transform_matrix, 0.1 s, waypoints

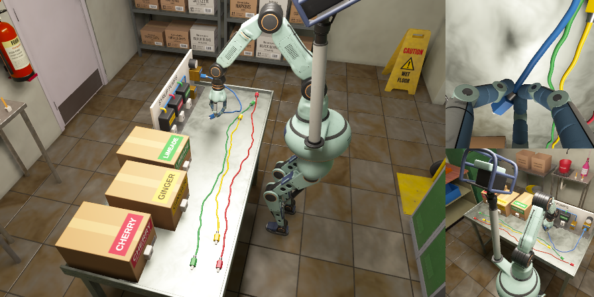R 419 124 84, -3 13 -99, -91 40 8, 4, tips 0 -16 145, 2 4 145, -8 6 143. Base. Camera -135 1392 1154, 28 -67 -69, -93 -38 0
matrix: -0.404 -0.914 -0.026 0.419 -0.908 0.398 0.131 0.124 -0.110 0.077 -0.991 0.084; gripper: 0.004; thumb: 0.000 -0.016 0.145; index: 0.002 0.004 0.145; middle: -0.008 0.006 0.143
base: 0.000 0.000 0.000

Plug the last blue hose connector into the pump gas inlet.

matrix: -0.662 -0.749 0.024 0.454 -0.740 0.659 0.135 0.041 -0.117 0.072 -0.991 0.084; gripper: 0.008; thumb: 0.000 0.004 0.134; index: -0.020 -0.012 0.125; middle: 0.012 -0.006 0.128
base: 0.001 0.000 0.000
